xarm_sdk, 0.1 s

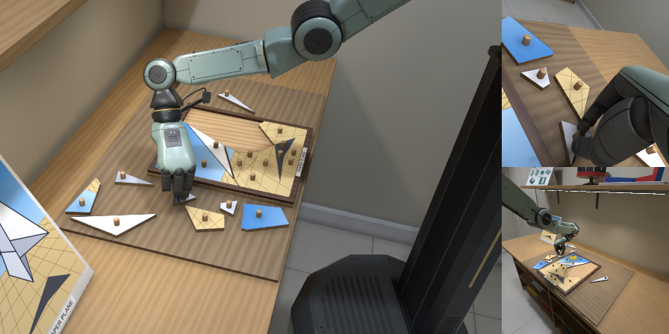R 648 66 38, 1 0 -100, -21 98 0, 0, tips 19 41 148, 22 68 150, 8 52 83, -13 49 74. Base. Camera 624 994 895, -11 -76 -64, -99 7 8
arm.set_servo_cartesian([648.4, 66.3, 38.4, 179.9, 0.4, -167.8])
arm.set_gripper_position(0)
arm.move_thumb(19.0, 41.3, 148.4)
arm.move_index(21.6, 68.0, 150.4)
arm.move_middle(8.4, 52.2, 83.1)
arm.move_ring(-13.3, 48.9, 74.0)
base.move(0.0, 0.0, 0.0)

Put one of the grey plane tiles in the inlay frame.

arm.set_servo_cartesian([648.4, 66.3, 45.2, 179.9, 0.3, -167.8])
arm.move_thumb(19.5, 47.7, 146.8)
arm.move_index(22.5, 61.4, 148.5)
arm.move_middle(8.4, 52.1, 81.4)
arm.move_ring(-13.3, 49.3, 72.3)
